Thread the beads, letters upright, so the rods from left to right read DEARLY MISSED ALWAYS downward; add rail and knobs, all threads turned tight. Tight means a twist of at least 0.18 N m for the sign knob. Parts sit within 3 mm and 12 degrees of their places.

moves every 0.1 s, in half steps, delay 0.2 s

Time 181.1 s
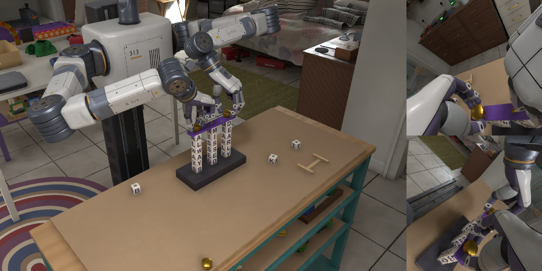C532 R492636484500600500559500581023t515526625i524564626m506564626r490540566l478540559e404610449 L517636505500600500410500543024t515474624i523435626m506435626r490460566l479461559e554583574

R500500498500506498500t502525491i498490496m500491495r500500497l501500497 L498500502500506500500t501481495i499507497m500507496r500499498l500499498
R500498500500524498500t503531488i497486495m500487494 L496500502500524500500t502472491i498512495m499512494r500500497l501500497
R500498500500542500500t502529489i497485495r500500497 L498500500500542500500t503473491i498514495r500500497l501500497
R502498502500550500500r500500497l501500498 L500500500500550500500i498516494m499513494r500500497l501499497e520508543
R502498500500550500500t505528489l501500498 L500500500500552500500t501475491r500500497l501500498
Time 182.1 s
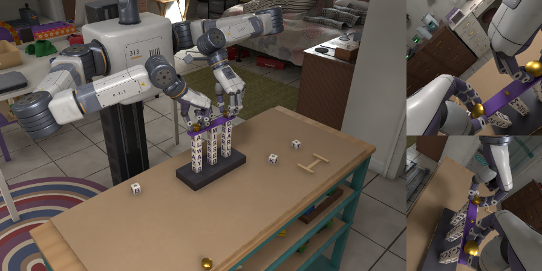C532 R492636484499600500592501539018t510529624i524561625m506563625r490540559l479540554e395607448 L517636505500600501444500583018t521471624i524436625m505440624r491460559l479460554e559587586

R502498498498540500500t512529489r500501498l500501498e496476500 L498498500500542500500
R502498496500540500500 L498498500500540500500t494476491r499499499l500499499
R502498496500540500500t513530489r500501499l500501499 L496500500500538500500
R502498498498540500500 L498500500500538500500
R502498498498538500500 L498498500500536502500t493476491r500498499l500499499
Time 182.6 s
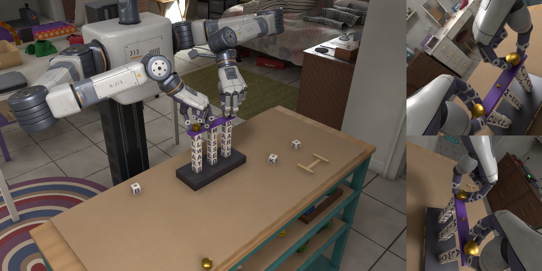C532 R492636484500600501600500505018t510529624i524561625m506563625r490541557l478541552e394602448 L517636504500600500476500597018t519471624i524437625m506439624r490459557l479459552e562590594

R502498498500524500500t514530488r500502499 L498498500500522502500
hold
hold
R500498498498516500500 L496500500500516500500t491476491m500510496
R500498498498528500500t515530488i497487495 L496500500500530500500
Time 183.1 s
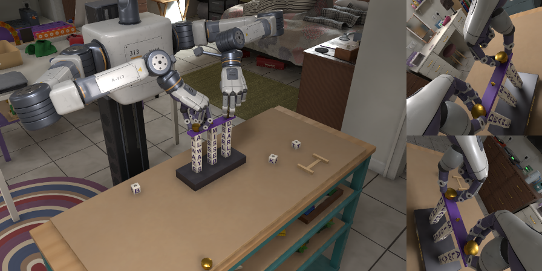C532 R492636484500600500599500485018t510529624i524561625m506563625r490543556l478542551e395601448 L517636504500600500495500600018t519471624i524437625m506439624r490457556l478458551e563593598

R502498498500536500500 L498500500500534500500
R502498498500534500500 L498500500500532500500
R502498498498522500500 L498498502500522500500
R502498498498510500500t516530488
Li497514495m500513494
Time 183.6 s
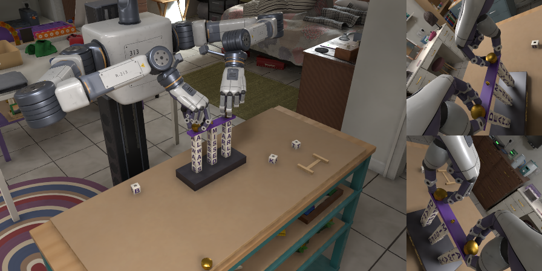C532 R492636484500600500593500463018t513528624i524561625m505562625r490543555l478542551e399599448 L516636504501600500518500598018t515471624i524437625m505438625r490457556l478458551e563595599

hold
R502498500500504500500
R502498500500516500500
R500498500500528500500
R500498500500534500500
R502498498498534500500
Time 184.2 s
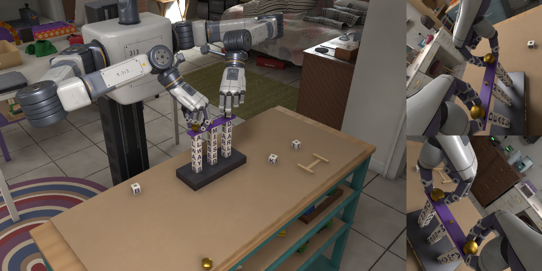C532 R492636484500600500591500458018t513528624i524561625m505562625r490543555l478542551e400599449 L517636504501600500520500598018t514471624i524437625m505438625r490457556l478458551e563596599

R502498498498524500500
Rt517531488i496486495
hold
hold
Rt510516496i498493498m500493498 Lt498488496i499507498m501507497
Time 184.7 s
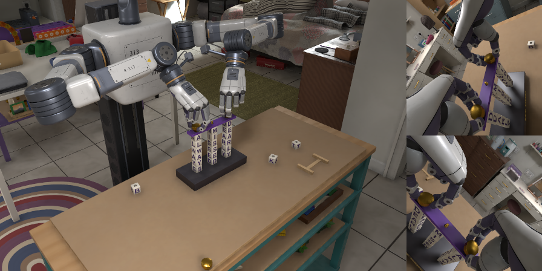C532 R492636484500600500581500441018t511528624i525561625m506563625r490543555l478542551e405598449 L517636504500600500520500598018t514471624i524437625m505437625r490457556l478458551e563596599

Rt500501500i501500500m500499500 Lt501500500i500501500m500501500
Rt500498500i501502500m500502500 Lt500502500i500498500m500498500
Rt501497500i500504500m500504500 Lt500504500i500496500m500496500
Rt502492500i500511500m500511500r500499502l500499501 Lt499508500i500492500m500491500r500501502l500501501
Rt504493500i499511500m500509500r500496503l500500503 L500500500t500507500i500492500m501491499r500503503l501503503
Rt504496500i499508500r500499505l500499504 Lt501504501i500495500m501494500r500501505l500501504
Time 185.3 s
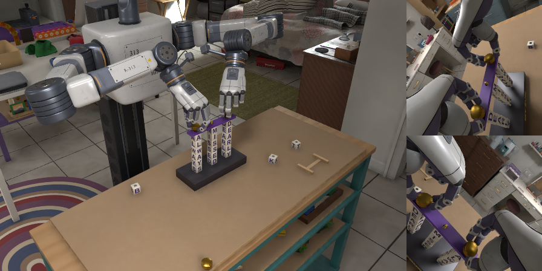C532 R493636484500600500580500440024t510525624i525563625m506564625r490543555l478542551e405597449 L516636504500600500520500598024t514473624i524435625m505434625r490457556l478458551e563595599

Rt503500500i499502500r500499504 Lm501498500r500501503l500501503
Rr500500507l501498505 Lr500499505l500501506
Rl501498503 Lm500501500r500501505
R498492500t500501500l501499503 L500492500r500501505
R500480500l500500502e498482502 L502478500e498484502
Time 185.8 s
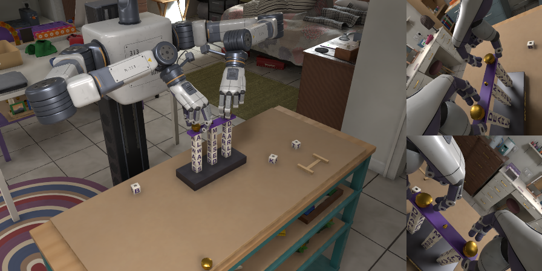C532 R493636484500600500580500440038t515520625i524573625m506573625r490541562l478540556e405597449 L516636504500600500520500598037t515480625i524427625m506426625r490459561l478460555e563595599

R500472490m501500500 L508468504500496504500
R499476474500498500500l500500501 L520468509498490512500
R498494450500494500500 L534476513497482518500
R499518426500492500500 L545490516495476524500
R499536410500490502500 L545504516495474526500
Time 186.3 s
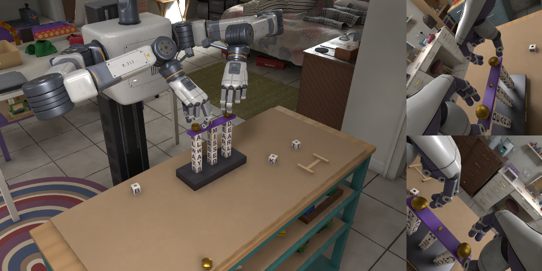C532 R492632481500600500580500440037t515520625i524573625m506573625r490540565l478539559e404595449 L518631505497600500517501598037t515479625i524427625m506427625r490460566l478461559e563593602

R496540402500490500500 L539520517497472526500
R496540398500490500500 L529530515497472526500
R496542400500490500500 L514534511495474526500
R500542402500490500500e474518501 L506534508495474526500
R500544400500490498500 L502536506495472526500
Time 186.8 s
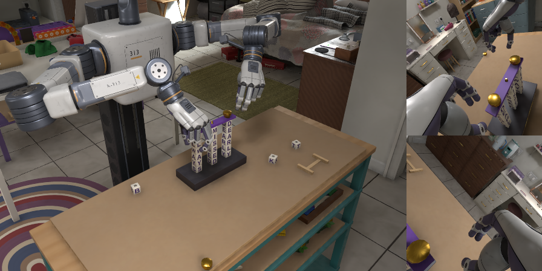C532 R492639459499600500585501447037t515520625i524573625m507573625r490540566l478539560e392602448 L527632509475597493493506600037t515479625i524427625m506427625r490460566l478461559e564600615

R502542398500490498500 L500538504495472526500
R504544402500490500500 L494540504495474526500
R510544402498490500500 L494546504495472528500
R514546403498490500500 L492550504495472528500e495520522
R514544403498490498500 L492546504497474524500t500501500i499498500m500498500
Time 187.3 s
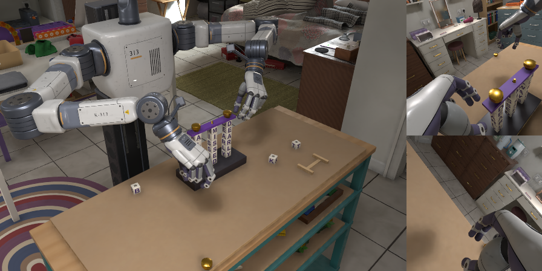C532 R492650433499600501590501455037t515520625i524573625m507573625r490540566l478539560e388608448 L527641510457588480468506595037t515479625i524427625m506427625r490460566l478461559e563606623

R514546403500490498500 L490540502497478520500
R514546405500490500500 L492528500497486514500
R515542411498490500500 L496512500498494508500
R511536426498492500500t500499500i500502500m500501500 L500502500500498502500
R508524448498494500500
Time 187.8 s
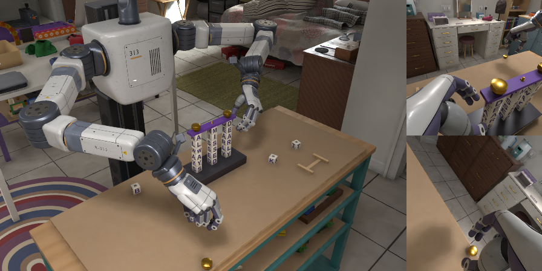C532 R496662408500600501593501464037t515520625i524573625m507573625r490540566l478539560e398614449 L524652510445577467449501586039t515480625i523426625m506425625r490460566l478461559e562611627

R503514470
R502504488
hold
hold
hold
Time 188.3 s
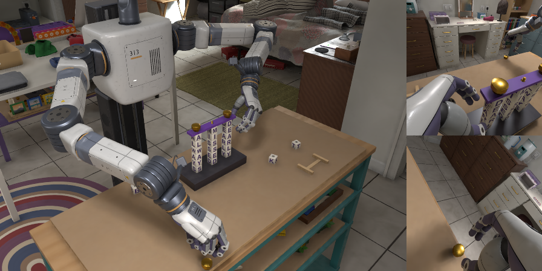C532 R498668396499600500595501468040t515520625i524574625m507574625r490540566l478539560e409618450 L524652510445577467448500586040t515480625i523426625m506425625r490460566l478461559e562612627

hold
hold
hold
R502500500
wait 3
R500508500 L496508496500502500500
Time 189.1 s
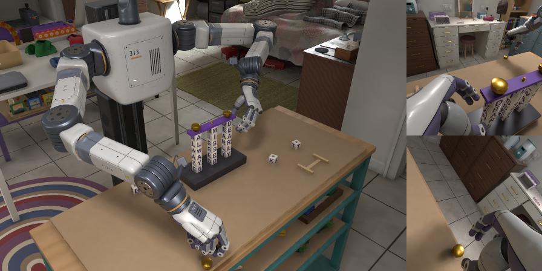C532 R498668396499600500595501468040t515520625i524574625m507574625r490540566l478539560e409618450 L524652510445577467448500586040t515480625i523426625m506425625r490460566l478461559e562612627

R502520500500500498500 L492518490
R502538500e502512502 L485530483500504500500
R504548500 L481536479
R504544500 L479534481500502500500
R502538502t500506500i500495500m500495500 L481528487t500494500i500505500m500505500
R500530500 L486522491
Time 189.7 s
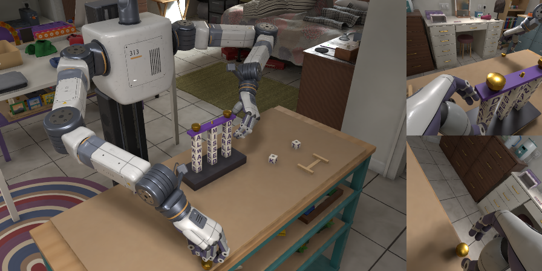C532 R498674396500600500595500468040t515520625i524574625m507574625r490540566l478539560e410620451 L521657507444577468450500587040t515480625i523425625m506425625r490460566l478461559e563614623

R500522500i500495500m500495500 L488518494t500494500m500505500
R500512500t500505500i500494500m500495500 L492510496t500495500i500505500m500505500
Rt500504500i500495500m500495500 Lt500495500i500505500m500505500
Rt500505500i500494500m500495500 Lt500495500m500505500
Rt500500499i500499500m500495500 L500500500t500500499i500505500m500505500
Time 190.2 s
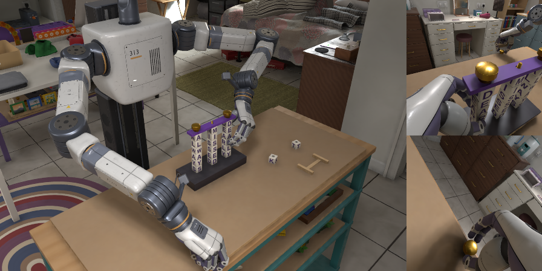C532 R499681396500600500595500468028t515526625i524568626m507568625r490540566l478539560e411624452 L518663505444577468450500587027t515474625i523431625m506431625r490460566l478461559e563618619

Rt501508498i499496499m499497499l501500499 Li501500500m500505500
R500498500t502517495i499493497m499494497r500500497l501500497 Lt500497500i500501500m501500500
R500486500t502520494i499491497m499494496 Lt501488498i500504499m500502499r500500499l501500499
R500470504500498500500t501515496i499493498m500495498 Lt502479495i499509498m500506497r500500497l501499497
R501448516500494500500t501515496i499492498m500494498r500500497l501500498 Lt502476492i499511497m499509496
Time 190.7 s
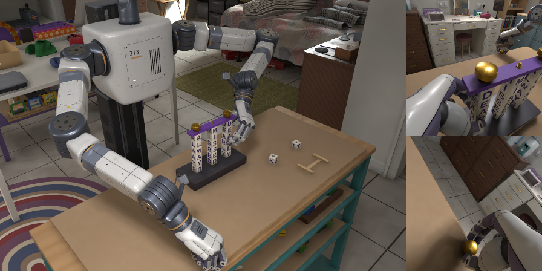C532 R499681396500600500595500468022t515528624i523565625m506564625r490540565l479539559e411624452 L518663505444577468450500587023t515473624i524434626m506437626r490460566l478461559e563618619

R503434536500486500500m500493498l501500498 Li498511496m499510496r500500497
R506434562500476500500i499491498r500500497l500500498e466470491 Lt502477492i498512496r500500497l500500498
R505448582502468500500t501515495r500500497l500500498e464478493 Lm500510496l500500498
R507454594502462500500t501517495i498490497m500492497l500500498e470484495 Lr500500497l500499498
R508456598502460500500t501519494i498489497m500491496r499501497l500501498e478490497 Lr500500497l501499498
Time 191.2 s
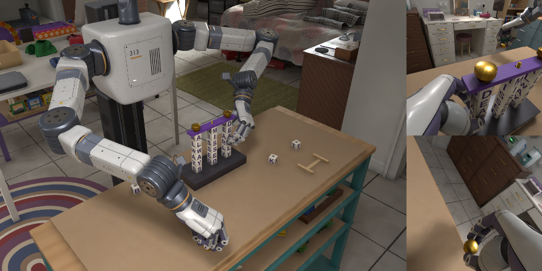C532 R499669403500600499597500477021t515529624i524565625m506565625r491540561l479539555e406618450 L518663505444577468450500587019t515470625i524435625m506437625r490460562l479460556e563618619

R510456598500462500500t501520493m500490496l500501498e488488496
R508456598502462500500e490488498 Lr500499497l500499498
R508458598502460500500r500501499l500501499e500486498
R508456598502460500500i498489496
R510456598500462500500
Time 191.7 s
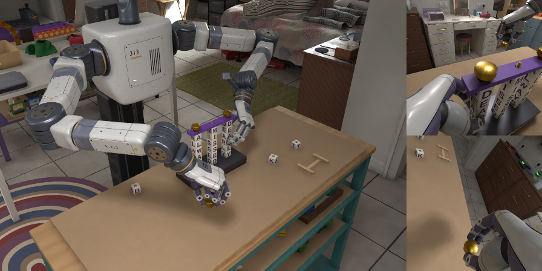C532 R501657428500600500599500511020t515530624i524565626m506564625r490541557l479540552e400615449 L518663505444577468450500587019t515470625i524435625m506437625r491460558l479459553e563618619

R510456598500462500500r500502499l500501499 Lr499499499l500500499
R510456598502462502500
R508456596502462502500
R508456596502462500500
R508458596502462500500
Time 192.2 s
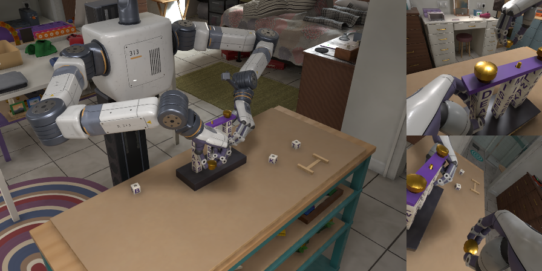C532 R503646453500600500590500544020t515530624i524565625m506564625r490543556l478542551e403612449 L518663505444577468450500587019t515470625i524435625m506437625r490458556l478458551e563618619

R508458598500460500500e540480507 Le500500500
R508456596500462500500e544474506
R507458592500464500500
R507462586502466502500
R506470566502474500500
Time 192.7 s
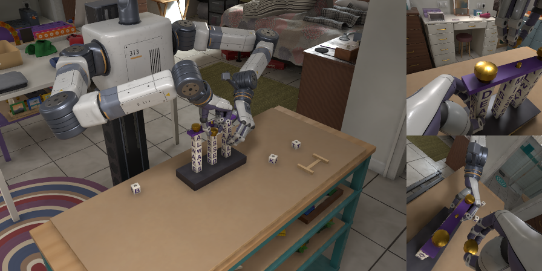C532 R505634478500600500569500572020t515530624i524565625m506564625r490543556l478542551e412607450 L518663505444577468450500587019t515470625i524435625m506437625r490458556l478458551e563619619

R504482542502484500500
R501492518500492500500
hold
hold
hold
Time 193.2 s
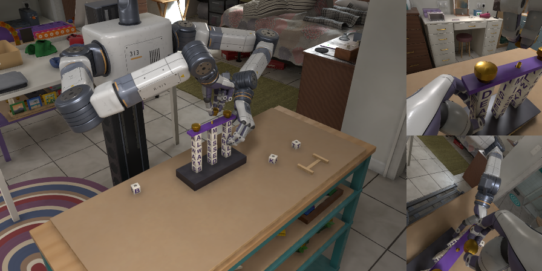C532 R506628493500600500554500584020t515530624i524565625m506564625r490543556l478542551e421605452 L518663505444577468450500587019t515470625i524435625m506437625r490458556l478458551e563619619

R498510502
R494520504
R492528504
R494528502500502500500
R496524502
R498518502
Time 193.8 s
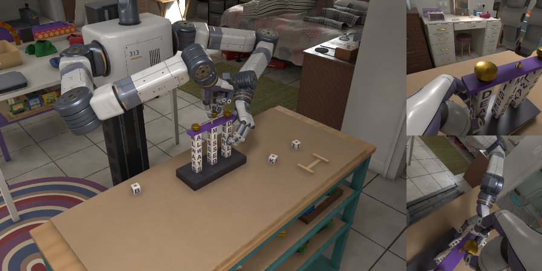C532 R505631494500600500554500584020t515530624i524565625m506564625r490543556l478542551e420607452 L518663505444577468450500587019t515470625i524435625m506437625r490458556l478458551e563619619

R500514500
R500512500
R500510500500506500500
R502506500500510500500
R502506500500514502500
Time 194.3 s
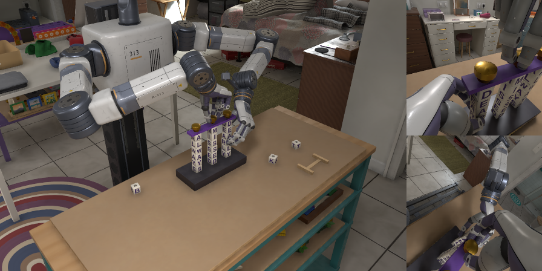C532 R504635494500600500554500584020t515529624i523564625m506564624r490543556l478542551e419609452 L518663505444577468450500587019t515470625i524435625m506437625r490458556l478458551e563619619

R502506500500520502500e482490495
R502506500500550500500
R500506500500582500500
R500506498500600500500
R500506498500602500500
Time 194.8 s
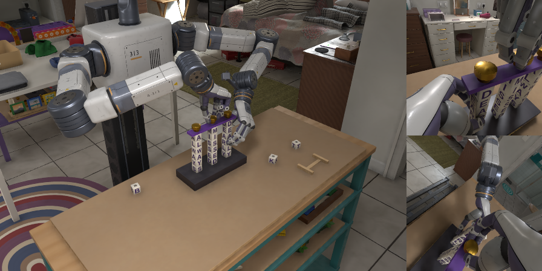C532 R505636494500600500570500571020t515528624i523564625m506563624r490543556l478542551e415607450 L518663505444577468450500587019t515470625i524435625m506437625r490458556l478458551e563619619

R500506500500602500500e504480502
R502506498500604500500
R502506498500610500500
R502506500500614500500
R502506498500614500500e587460533
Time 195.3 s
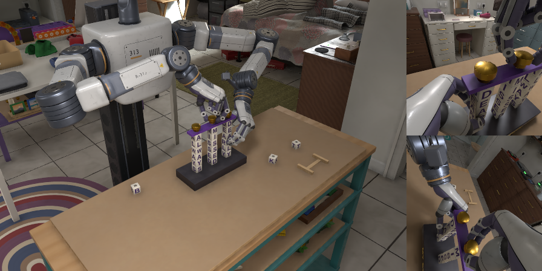C532 R505636494500600500600500491020t514529624i523564625m506563624r490543556l478542551e412600450 L518663505444577468450500587019t515470625i524435625m506437625r490458556l478458551e563618619

R502506498500616500500e594452543
R500506500498616502500e592424557
R500504500498616502500e583394573
R500502500498616502500e571384585
R500502498498616502500e564392596
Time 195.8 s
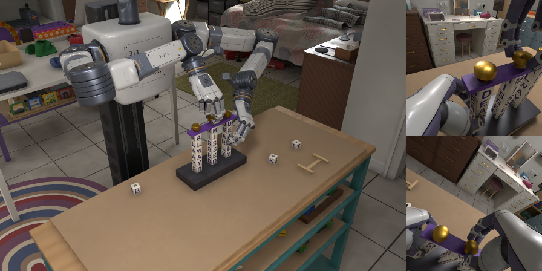C532 R505636494501600501546500411020t514529624i523563625m506564624r490543556l478542551e432587459 L518663505444577468450500587019t515470625i524435625m506437625r490458556l478458551e563618619

R498500498500616502500e556406602
R498498500500616500500e549444584
R500498500500594500500e539498539
R500498500500552500500
hold
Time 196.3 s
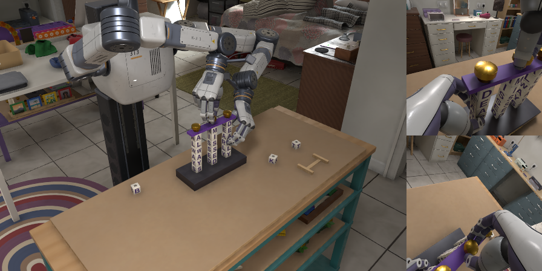C532 R504636494500600500448500414020t514529624i523564625m506564624r490543556l478542551e447563481 L518663505444577468450500587019t515470625i524435625m506437625r490458556l478458551e563619619

hold
R500498500500512500500t502517495i499492498m500493497e504516494
R500498500500514500500t501507498i500497499m500497499
R500498500500470500500t500499500i500501500m500501500e488478506
R500500498500418500500t500497500i500503500m500503500e466446507
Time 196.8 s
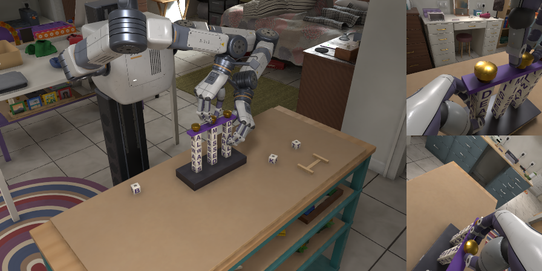C532 R504635494500600500428500430020t514529624i524564625m507564625r490543556l478542551e450566482 L518663505444577468450500587019t515470625i524435625m506437625r490458556l478458551e563618619

R498500500500390500500t500495500i500505500m500504500
R498500498500384500500i500504500
R500500498500382498500i500502500m500502500
R500498500500382498500i500501500m500502500r500498504l500498504
R500500502500382500500t501500500i500501500r500499503l500499503
